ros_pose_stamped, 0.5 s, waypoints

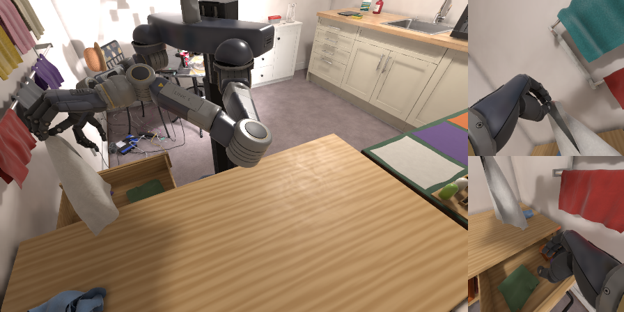R 427 -202 937, 0 65 -76, 99 10 8, 30, tips 14 25 124, 21 69 126, 4 69 125, -12 70 121, -28 71 109. L 577 51 1172, 71 -23 -67, -64 20 -74, 0, tips 15 -44 121, 20 -58 124, 4 -59 124, -13 -56 122, -27 -58 110. Base. Camera 652 627 1449, -59 -45 -67, -58 81 -3
right_pose: {position: {x: 0.4268, y: -0.2025, z: 0.9366}, orientation: {x: -0.620, y: -0.704, z: -0.260, w: 0.227}}
right_gripper: {position: 0.0297}
right_thumb: {thumb_x: 0.0144, thumb_y: 0.0245, thumb_z: 0.1241}
right_index: {index_x: 0.0208, index_y: 0.0694, index_z: 0.1256}
right_middle: {middle_x: 0.0040, middle_y: 0.0691, middle_z: 0.1255}
right_ring: {ring_x: -0.0125, ring_y: 0.0696, ring_z: 0.1214}
right_little: {little_x: -0.0278, little_y: 0.0714, little_z: 0.1095}
left_pose: {position: {x: 0.5768, y: 0.0512, z: 1.1724}, orientation: {x: -0.539, y: 0.737, z: -0.329, w: 0.239}}
left_gripper: {position: 0.0000}
left_thumb: {thumb_x: 0.0154, thumb_y: -0.0435, thumb_z: 0.1213}
left_index: {index_x: 0.0205, index_y: -0.0575, index_z: 0.1242}
left_middle: {middle_x: 0.0044, middle_y: -0.0592, middle_z: 0.1240}
left_ring: {ring_x: -0.0127, ring_y: -0.0565, ring_z: 0.1216}
left_little: {little_x: -0.0272, little_y: -0.0581, little_z: 0.1095}
base: {forward: 0.0000, left: 0.0000, turn_left: 0.000}

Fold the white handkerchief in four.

right_gripper: {position: 0.0298}
right_thumb: {thumb_x: 0.0146, thumb_y: 0.0248, thumb_z: 0.1241}
right_middle: {middle_x: 0.0040, middle_y: 0.0692, middle_z: 0.1254}
right_ring: {ring_x: -0.0125, ring_y: 0.0691, ring_z: 0.1214}
right_little: {little_x: -0.0278, little_y: 0.0710, little_z: 0.1095}
left_pose: {position: {x: 0.5767, y: 0.0512, z: 1.1724}, orientation: {x: -0.539, y: 0.737, z: -0.329, w: 0.239}}
left_gripper: {position: 0.0006}
left_thumb: {thumb_x: 0.0163, thumb_y: -0.0463, thumb_z: 0.1203}
left_index: {index_x: 0.0203, index_y: -0.0557, index_z: 0.1236}
left_middle: {middle_x: 0.0044, middle_y: -0.0595, middle_z: 0.1240}
left_ring: {ring_x: -0.0127, ring_y: -0.0569, ring_z: 0.1216}
left_little: {little_x: -0.0272, little_y: -0.0580, little_z: 0.1095}
